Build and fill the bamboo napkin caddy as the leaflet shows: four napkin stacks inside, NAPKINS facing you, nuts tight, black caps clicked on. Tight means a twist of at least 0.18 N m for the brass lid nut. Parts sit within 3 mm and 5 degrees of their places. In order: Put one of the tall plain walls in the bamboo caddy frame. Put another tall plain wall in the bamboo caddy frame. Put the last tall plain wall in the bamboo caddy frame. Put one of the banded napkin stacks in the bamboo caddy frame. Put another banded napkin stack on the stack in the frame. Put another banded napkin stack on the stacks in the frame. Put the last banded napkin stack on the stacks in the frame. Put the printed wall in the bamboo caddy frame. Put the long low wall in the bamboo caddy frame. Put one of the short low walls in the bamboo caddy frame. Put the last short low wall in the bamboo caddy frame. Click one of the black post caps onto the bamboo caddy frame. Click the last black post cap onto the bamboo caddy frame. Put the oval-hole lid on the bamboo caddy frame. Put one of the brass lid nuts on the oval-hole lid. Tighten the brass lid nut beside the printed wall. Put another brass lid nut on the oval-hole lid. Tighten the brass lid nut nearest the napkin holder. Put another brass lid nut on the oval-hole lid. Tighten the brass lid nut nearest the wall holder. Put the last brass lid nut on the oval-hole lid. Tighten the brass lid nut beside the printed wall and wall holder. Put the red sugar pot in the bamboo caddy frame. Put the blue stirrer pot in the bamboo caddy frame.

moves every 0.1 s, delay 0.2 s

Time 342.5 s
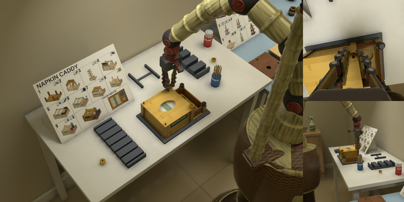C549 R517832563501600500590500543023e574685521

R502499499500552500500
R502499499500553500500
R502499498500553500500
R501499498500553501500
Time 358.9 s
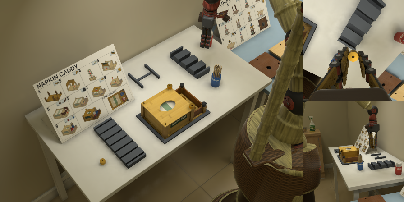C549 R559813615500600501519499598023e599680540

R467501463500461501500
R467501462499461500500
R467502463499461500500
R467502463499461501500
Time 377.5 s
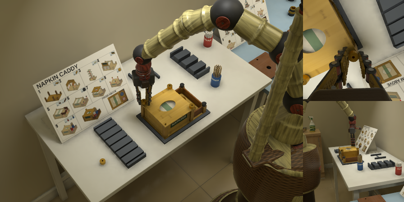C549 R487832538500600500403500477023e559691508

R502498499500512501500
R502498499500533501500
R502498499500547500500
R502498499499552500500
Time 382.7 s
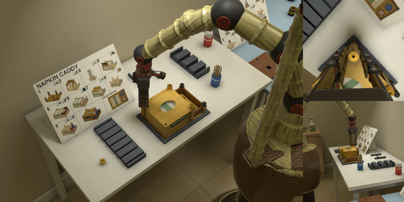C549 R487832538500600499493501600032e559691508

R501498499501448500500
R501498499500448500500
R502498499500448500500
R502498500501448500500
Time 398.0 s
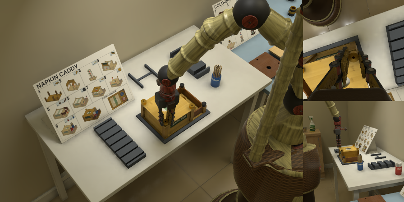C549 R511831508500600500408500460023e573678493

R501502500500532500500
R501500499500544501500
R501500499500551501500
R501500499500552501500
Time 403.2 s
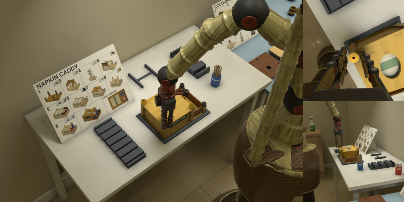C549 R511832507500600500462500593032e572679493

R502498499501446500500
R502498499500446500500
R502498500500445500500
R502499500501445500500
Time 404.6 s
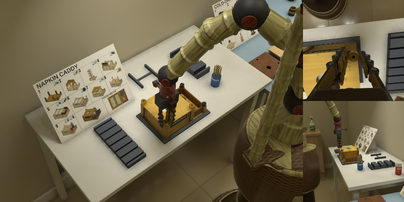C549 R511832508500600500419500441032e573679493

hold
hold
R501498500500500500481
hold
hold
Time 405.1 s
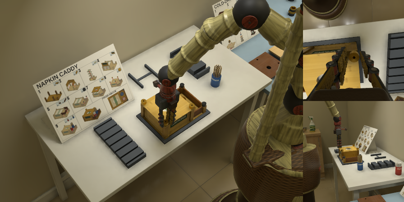C549 R512832508500600500419500442032e573679493

hold
hold
hold
hold
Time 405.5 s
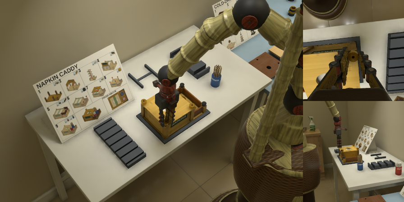C549 R511832508500600500419500442024e573679493

hold
R502499499500512500500
R502499499500534500500
R502499499500549500500
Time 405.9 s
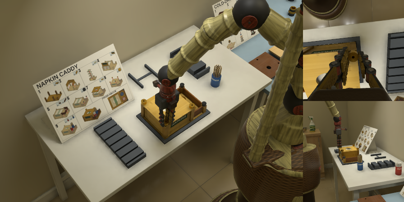C549 R511832508500600500418500443023e573679493

R501499499500554500500
R501499498500555500500
R501499498500555501500
R501499499499555501500
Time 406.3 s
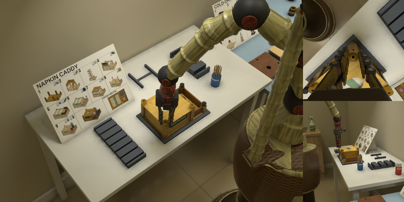C549 R511832508500600500401500512023e573679493

R501499499499555501500
R500499499500555501500
R500499499500555501500
R500499499499555501500
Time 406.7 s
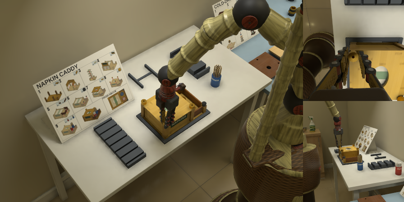C549 R511832508500600500441500581023e573679493

R500499499499555501500
R499499499499555501500
R499499499499555501500
R499499500499555501500
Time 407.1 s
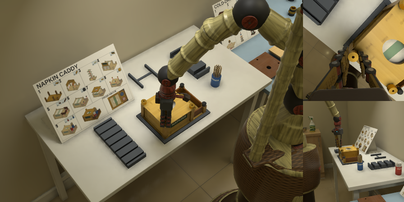C549 R511832508500600500519500598023e573679493

R500499500500555501500
R500499500500555501500
R500499500500555501500
R500499501500555501500
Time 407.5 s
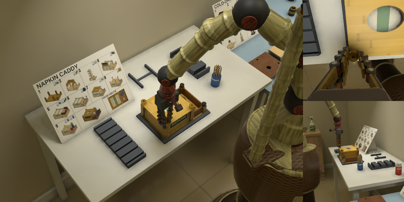C549 R511832508501600500585499552023e572679493

R500499501500556501500
R501499501500556501500
R501499501500555501500
R501499501500555501500
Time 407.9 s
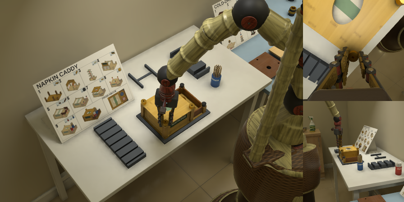C549 R511832508501600500596499472023e572679493

R502499501500555501500
R502499501500555501500
R502499501500555501500
R502499500501543500500
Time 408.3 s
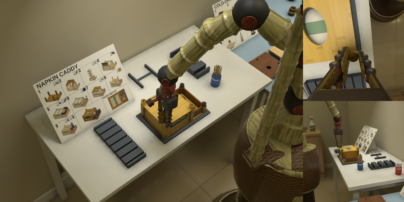C549 R511832508500600499545499411023e572679493

R501499500501521500500
Re493498502
hold
hold
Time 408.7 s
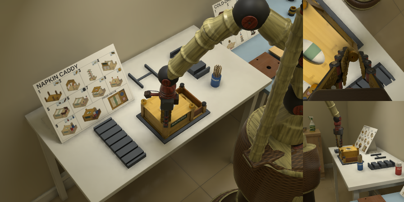C549 R511832508500600500497500400023e573679493

hold
R502498501500496500510
R501498501500489500509
R501498501501471500500
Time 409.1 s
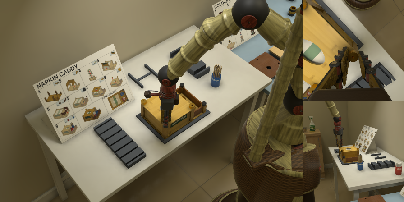C549 R511832508500600500497500400023e572678493

R501498501501454500500
R501498500501447500500
R500498499500445500500
R500498499500445500500
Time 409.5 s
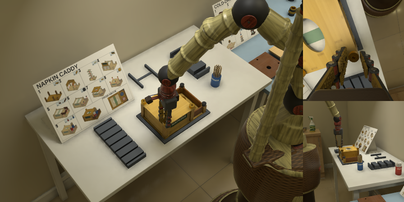C549 R512832508500600500545500411032e572678493

R500498500500446500500
R501498500501446500500
R501498499501446500500
R501498499500446500500
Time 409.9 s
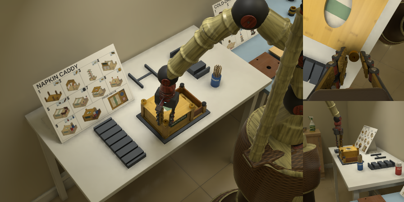C549 R511832508500600500596500472032e572678493

R501498499500446500500
R501499499500446500500
R501499499501445500500
R501498499501445500500
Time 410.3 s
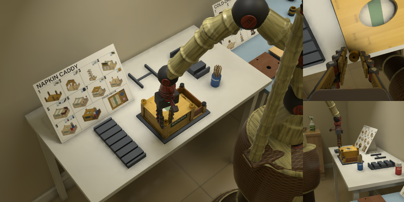C549 R511832508500600500586500550032e572678493

R501498499501446500500
R502498499500446500500
R502498499500446500500
R501498499501446500500
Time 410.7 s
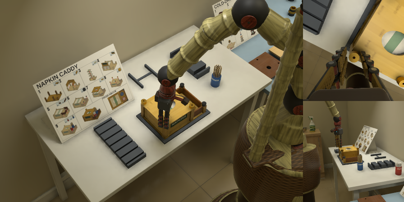C549 R511832508500600500522500597032e572678493

R501498499501446500500
R502498499501446500500
R502499499500446500500
R502499499500445500500
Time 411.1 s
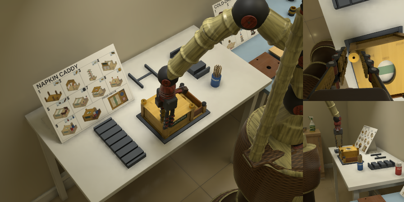C549 R511832508500600500445500583032e572678493

R502498500501445500500
R502498500501446500500
R502498499501446500500
R502498500501446500500
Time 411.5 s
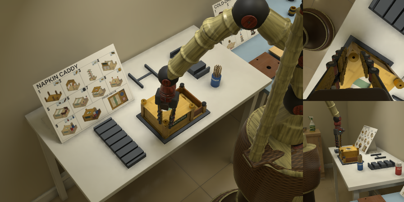C549 R511832508500600500401500516032e572678493

R502498500500450500500
R501498500500468500500
hold
hold
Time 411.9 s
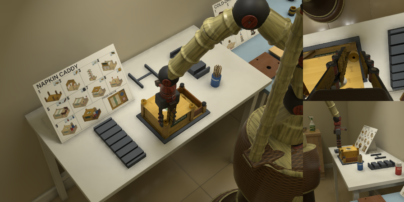C549 R512832508500600500417500445032e573678493

hold
R502499499500500500481
hold
hold
R501498500
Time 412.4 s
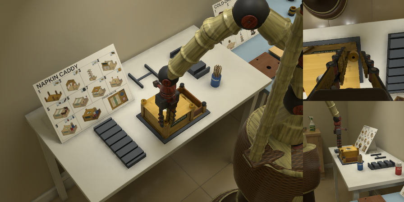C549 R512832508500600500419500441032e572678493

hold
hold
hold
hold
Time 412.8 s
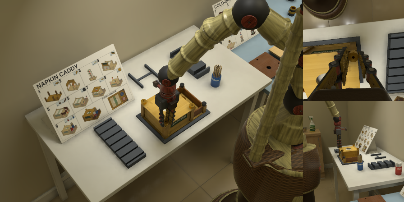C549 R511832508500600500419500441024e572678493

hold
hold
R502498500500512500500
R501498499500534500500
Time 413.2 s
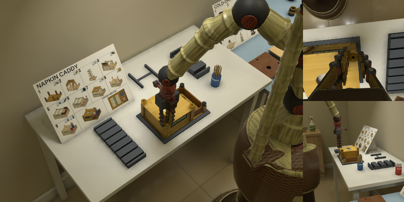C549 R511832508500600500419500441023e572678493

R501498499500550500500
R501498499500555500500
R501498499499555500500
R501498499499555501500
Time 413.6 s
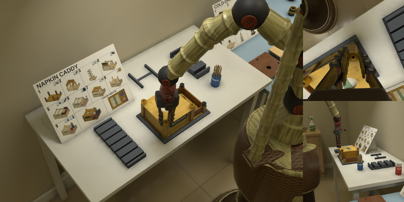C549 R511832508500600500400500491023e572678493

R501498499500555501500
R501498499500555500500
R501498499500555501500
R501498499499555501500
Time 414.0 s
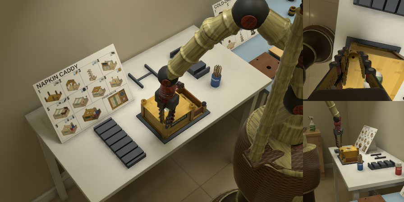C549 R511832508500600500426500567023e572678493

R500498499499555501500
R500498499499555501500
R500498499499555500500
R500498499499555500500
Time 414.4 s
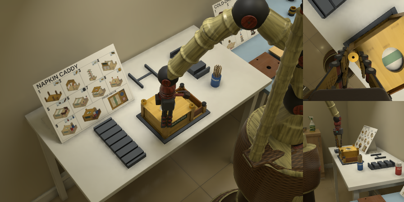C549 R511832508500600500499500600023e572679493

R501498500499555501500
R501498500500555501500
R501498500500555501500
R501498500499555501500
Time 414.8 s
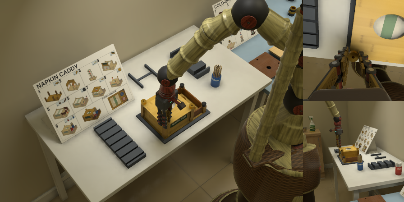C549 R511832508500600500573500569023e572679493

R501498500500555501500
R501498500500555501500
R501498500500555501500
R501498501500555501500
